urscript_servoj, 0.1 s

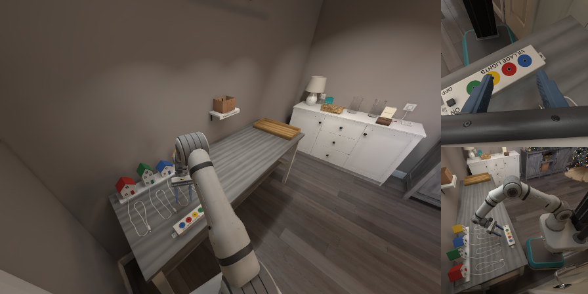R joints 0 53 82 12 93 4, 527 45 898, -73 20 -65, 19 98 8, 58. Torso joints 500. Base. Camera 2 108 1551, 74 -39 -55, -47 -88 0
servoj([-0.0007, 0.9246, 1.4376, 0.2029, 1.6179, 0.0761])
rq_move(121)
set_torso([0.500])
set_base([0.000, 0.000, 0.0000])

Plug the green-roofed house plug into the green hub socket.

servoj([-0.0806, 0.9722, 1.3503, 0.1249, 1.6275, 0.0308])
set_base([0.000, 0.000, 0.0001])
